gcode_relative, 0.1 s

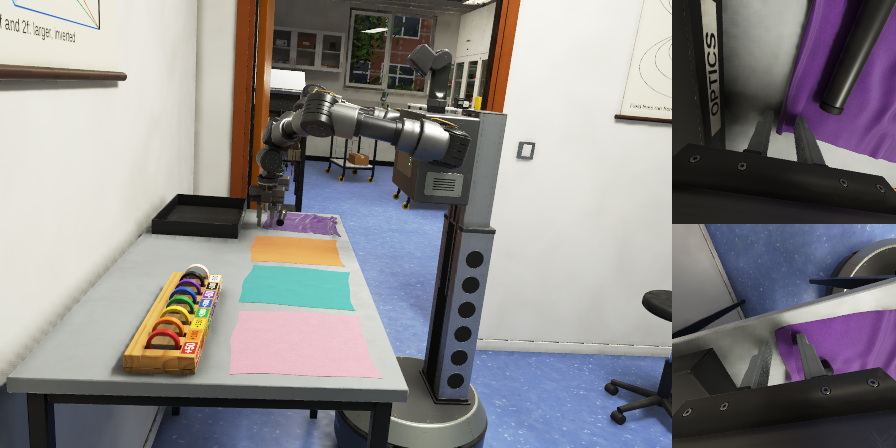R 565 -160 17, 0 0 -100, -100 4 0, 34. L 583 53 16, 0 0 -100, -100 4 0, 28. Base. Camera 546 1766 464, -11 -96 -25, -99 9 9

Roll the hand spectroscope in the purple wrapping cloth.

T1 G91 G1 X0.0 Y-0.3 Z-0.8 A0.0 B0.1 C-0.5 S28.8
T2 G91 G1 X0.6 Y-0.2 Z-0.6 A0.3 B0.7 C0.0 S24.2
